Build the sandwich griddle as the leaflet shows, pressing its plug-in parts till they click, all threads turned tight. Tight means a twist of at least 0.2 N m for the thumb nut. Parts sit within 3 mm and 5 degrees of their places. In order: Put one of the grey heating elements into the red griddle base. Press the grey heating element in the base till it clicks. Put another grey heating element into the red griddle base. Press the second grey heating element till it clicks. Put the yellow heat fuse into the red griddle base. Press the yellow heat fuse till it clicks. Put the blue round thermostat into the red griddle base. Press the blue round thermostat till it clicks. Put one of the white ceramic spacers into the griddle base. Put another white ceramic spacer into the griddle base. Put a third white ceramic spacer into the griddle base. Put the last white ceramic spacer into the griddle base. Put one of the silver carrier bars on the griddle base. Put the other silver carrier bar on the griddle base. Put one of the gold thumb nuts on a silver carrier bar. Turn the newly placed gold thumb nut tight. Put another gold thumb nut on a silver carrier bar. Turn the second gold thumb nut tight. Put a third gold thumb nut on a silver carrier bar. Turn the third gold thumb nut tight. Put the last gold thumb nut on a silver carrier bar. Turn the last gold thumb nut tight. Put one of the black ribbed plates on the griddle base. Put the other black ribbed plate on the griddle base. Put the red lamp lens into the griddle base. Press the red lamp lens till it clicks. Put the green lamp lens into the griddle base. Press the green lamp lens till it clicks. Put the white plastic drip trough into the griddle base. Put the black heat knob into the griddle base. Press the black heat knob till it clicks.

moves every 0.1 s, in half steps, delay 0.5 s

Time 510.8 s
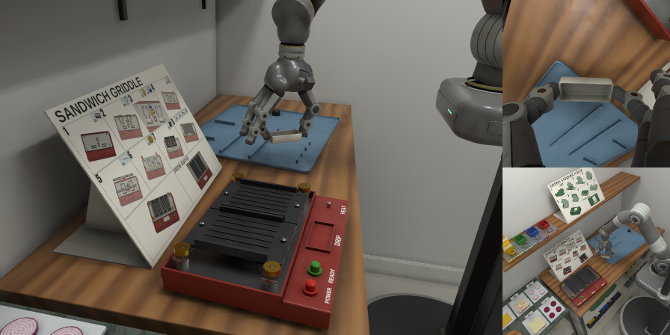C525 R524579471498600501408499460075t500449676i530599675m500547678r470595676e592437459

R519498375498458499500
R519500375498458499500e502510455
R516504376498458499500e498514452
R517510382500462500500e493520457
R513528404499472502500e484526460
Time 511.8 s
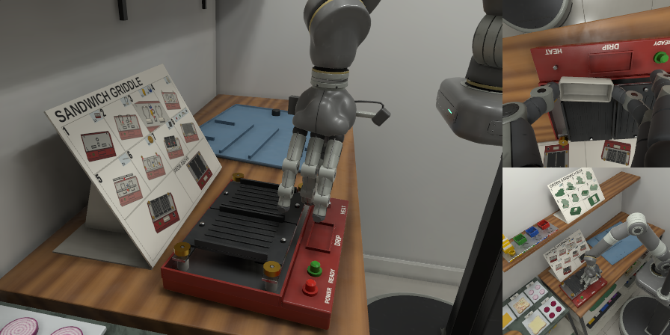C525 R534582401499600499467499406075t500449676i530599675m500547678r470595676e594442438

hold
hold
R502500501501500502500
R502502501503500505500
R502504501506498508500
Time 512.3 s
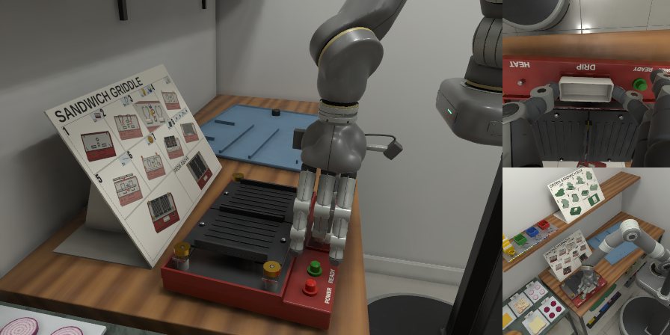C525 R535589395500600498471498404075t500450676i530599675m500547678r470595676e590447433

R502506501508500510500
R502504501506500508500
R500502500505500505500
R500504500503500503500
R502506501
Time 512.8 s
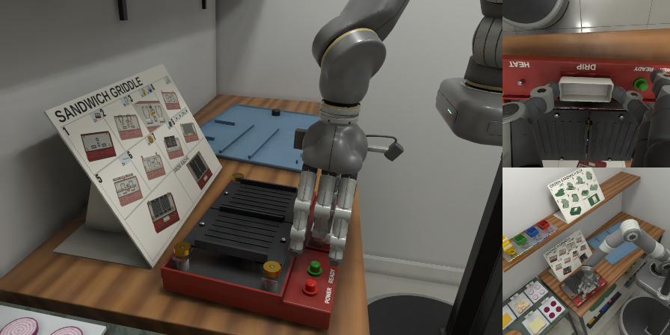C525 R535590395496600501471499404075t500449676i530599675m500547678r470595676e592446431

hold
R500502500
hold
R501500498
R503500497
